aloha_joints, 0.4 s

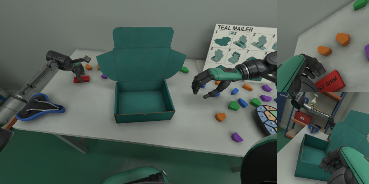R joints -13 54 30 106 116 -88 -57, 356 -338 151, -6 41 -91, 43 83 35, 34, tips 15 22 124, 21 72 125, 4 71 125, -13 72 121, -28 73 109. L joints 59 22 -47 61 31 -60 28, 689 183 27, -1 1 -100, -100 0 1, 55, tips 15 -12 124, 21 -81 126, 4 -82 125, -12 -83 122, -27 -84 109. Torso joints 243. Base. Head -13 44. Camera 133 -18 509, 61 -16 -78, -22 -97 3
[1.037, 0.391, -0.820, 1.071, 0.543, -1.048, 0.488, 0.57, 0.015, -0.012, 0.124, 0.021, -0.081, 0.126, 0.004, -0.082, 0.125, -0.012, -0.083, 0.122, -0.027, -0.084, 0.109, -0.219, 0.946, 0.531, 1.854, 2.027, -1.539, -0.992, 0.35, 0.015, 0.022, 0.124, 0.021, 0.072, 0.125, 0.004, 0.071, 0.125, -0.013, 0.072, 0.121, -0.028, 0.073, 0.109, 0.243, 0.000, 0.000, 0.000, -0.225, 0.767]

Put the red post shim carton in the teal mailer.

[1.034, 0.387, -0.838, 1.047, 0.544, -1.017, 0.494, 0.57, 0.015, -0.012, 0.124, 0.021, -0.082, 0.126, 0.004, -0.082, 0.125, -0.012, -0.083, 0.122, -0.027, -0.085, 0.109, -0.219, 0.947, 0.532, 1.855, 2.028, -1.540, -0.991, 0.36, 0.015, 0.022, 0.124, 0.021, 0.072, 0.125, 0.004, 0.071, 0.125, -0.013, 0.072, 0.121, -0.028, 0.073, 0.109, 0.242, 0.000, 0.000, 0.000, -0.225, 0.767]
